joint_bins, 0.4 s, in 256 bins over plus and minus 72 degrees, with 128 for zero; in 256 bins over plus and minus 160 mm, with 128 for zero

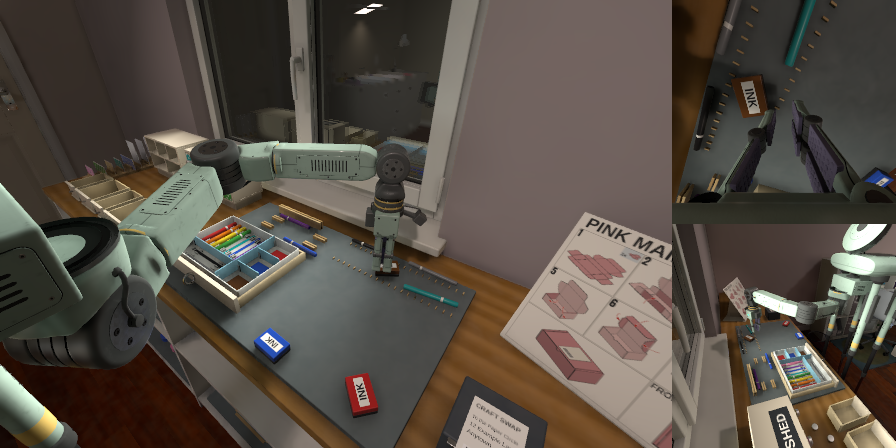R joints -34 99 88 94 78 92 2, 738 -133 86, -4 -2 -100, -89 -46 5, 21. Torso joints 585. Base. Camera 207 -396 563, 67 51 -54, 61 -79 0

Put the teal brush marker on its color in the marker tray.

156 125 130 98 127 132 154 44 128 128 128 128
